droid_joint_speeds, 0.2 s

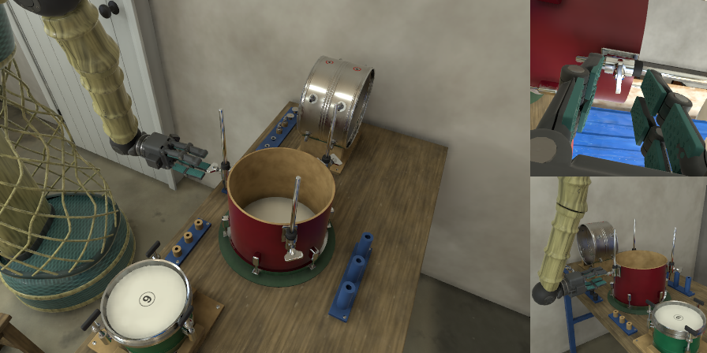R joints 97 18 16 110 8 106 -99, 748 -300 936, 91 -41 -1, -4 -11 99, 40. Torso joints 820. Base. Camera 904 -972 1556, 2 71 -70, 100 0 2

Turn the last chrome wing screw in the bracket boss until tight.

[0.08, -0.17, -0.17, -0.09, 0.17, -0.15, -0.40, 0.79, 0.000, 0.000, 0.000, 0.00]
